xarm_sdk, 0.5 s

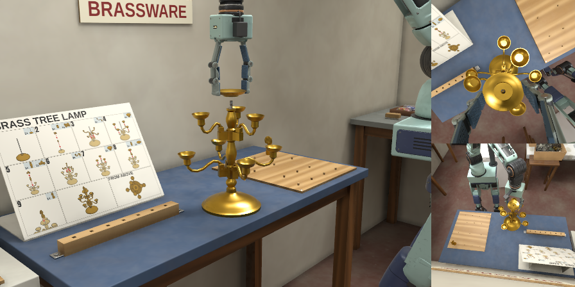R 471 323 322, 0 1 -100, -33 -94 -1, 79. Base. Camera -264 1295 460, 61 -76 -23, -78 -63 -1
arm.set_servo_cartesian([471.1, 323.1, 322.2, -179.6, 0.2, -19.4])
arm.set_gripper_position(485)
base.move(0.0, 0.0, 0.0)

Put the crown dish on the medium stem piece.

arm.set_servo_cartesian([470.2, 324.0, 313.6, -179.6, 0.1, -19.3])
arm.set_gripper_position(420)
base.move(0.0, 0.2, 0.0)
